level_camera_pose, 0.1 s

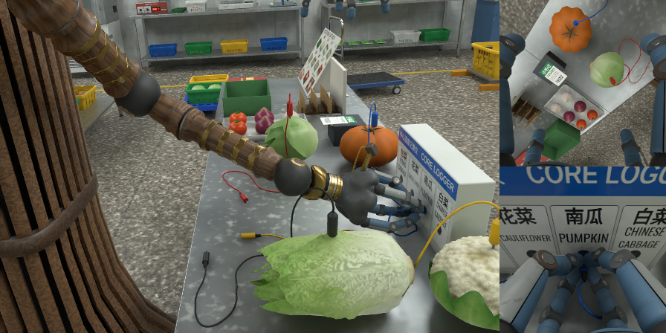R 335 508 861, 94 34 1, -23 66 -71, 7, tips 0 -12 178, 14 1 178, 0 15 179, -13 1 178. L 255 115 1286, 0 100 0, -5 0 -100, 195, tips 0 110 179, 110 0 179, 0 -110 179, -110 0 179. Camera 571, -2 41 91, 100 5 0
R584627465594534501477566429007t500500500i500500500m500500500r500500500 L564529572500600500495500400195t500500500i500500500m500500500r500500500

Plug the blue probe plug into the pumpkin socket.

R584628465594534501477566429000t500524482i466499473m500464471r533499473 L563529572
